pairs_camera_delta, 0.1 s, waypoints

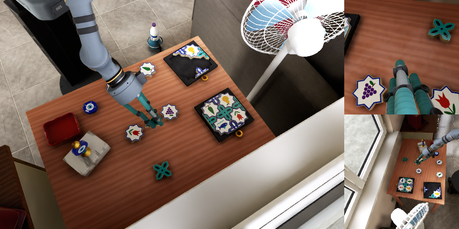R -55 25 819, 56 66 50, -20 70 -69, 25. Base. Camera 836, 2 -39 -92

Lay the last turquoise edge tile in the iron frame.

position x=+30 y=-73 z=+32 rotation rx=+0.9 ry=-8.4 rz=-20.0 grip=-10 | base forward=+0 left=+0 turn_left=+0.0
